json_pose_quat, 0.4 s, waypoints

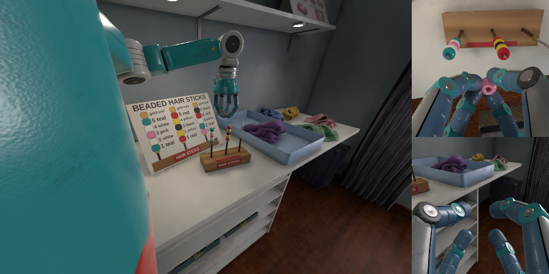R 320 -28 147, 85 53 -1, 38 -61 -70, 30, tips 0 -22 123, 22 0 123, 0 21 123, -22 0 123. L 442 457 242, 0 0 -100, 86 51 0, 10, tips 0 18 123, 7 0 123, 0 -6 123, -16 0 122. Base. Head 58 28. Camera 124 78 407, 47 75 -47, 85 -53 0
{"right": {"position": [0.320, -0.028, 0.147], "rotation": [0.437, -0.705, 0.074, -0.554], "gripper": 0.030, "thumb": [0.000, -0.022, 0.123], "index": [0.022, 0.000, 0.123], "middle": [0.000, 0.021, 0.123], "ring": [-0.022, 0.000, 0.123]}, "left": {"position": [0.442, 0.457, 0.242], "rotation": [0.002, -0.495, -0.869, 0.001], "gripper": 0.010, "thumb": [0.000, 0.018, 0.123], "index": [0.007, 0.000, 0.123], "middle": [0.000, -0.006, 0.123], "ring": [-0.016, 0.000, 0.122]}, "base": [0.000, 0.000, 0.000], "head": [1.014, 0.488]}

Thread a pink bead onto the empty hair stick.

{"right": {"gripper": 0.029, "index": [0.021, 0.000, 0.123], "ring": [-0.021, 0.000, 0.123]}, "left": {"position": [0.530, 0.439, 0.242], "rotation": [0.001, -0.519, -0.854, -0.001], "gripper": 0.000, "thumb": [0.000, 0.013, 0.121], "index": [0.003, 0.002, 0.121], "middle": [-0.001, 0.001, 0.120], "ring": [-0.010, 0.002, 0.120]}}
